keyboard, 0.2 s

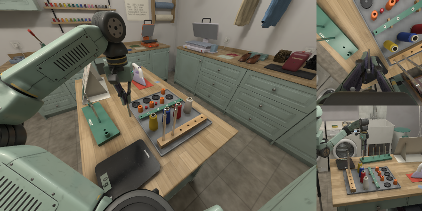R -134 267 361, 0 100 0, 100 0 3, 6. Base. Head -24 40. Camera 1358, 0 64 77, 100 0 0

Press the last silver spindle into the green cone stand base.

> a55 f17 s6 e2 x6
